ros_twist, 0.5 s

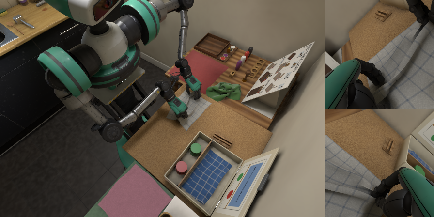R 322 128 46, 0 1 -100, 100 4 0, 0, tips 13 49 121, 25 53 126, 6 63 123, -10 43 56, -22 42 51. L 290 297 15, 3 1 -100, -100 10 -3, 41, tips 14 -19 124, 23 -75 125, 7 -75 126, -10 -40 66, -21 -39 59. Base. Camera 631 -310 926, -39 38 -84, 77 64 -7

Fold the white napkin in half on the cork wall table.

right_twist: {linear: {x: 0.000, y: 0.000, z: 0.000}, angular: {x: 0.00, y: 0.00, z: 0.00}}
right_gripper: {position: 0.000}
right_thumb: {thumb_x: 0.000, thumb_y: 0.000, thumb_z: 0.000}
right_index: {index_x: 0.000, index_y: 0.000, index_z: 0.000}
right_middle: {middle_x: 0.000, middle_y: 0.000, middle_z: 0.000}
right_ring: {ring_x: 0.000, ring_y: 0.000, ring_z: 0.000}
right_little: {little_x: 0.000, little_y: 0.000, little_z: 0.000}
left_twist: {linear: {x: 0.001, y: 0.000, z: 0.000}, angular: {x: -0.01, y: 0.02, z: -0.01}}
left_gripper: {position: 0.096}
left_thumb: {thumb_x: 0.004, thumb_y: 0.073, thumb_z: -0.013}
left_index: {index_x: 0.000, index_y: -0.044, index_z: 0.000}
left_middle: {middle_x: 0.000, middle_y: -0.044, middle_z: -0.001}
left_ring: {ring_x: 0.000, ring_y: 0.000, ring_z: 0.000}
left_little: {little_x: 0.000, little_y: 0.000, little_z: 0.000}
cmd_vel: {linear: {x: 0.000, y: 0.000}, angular: {z: 0.000}}
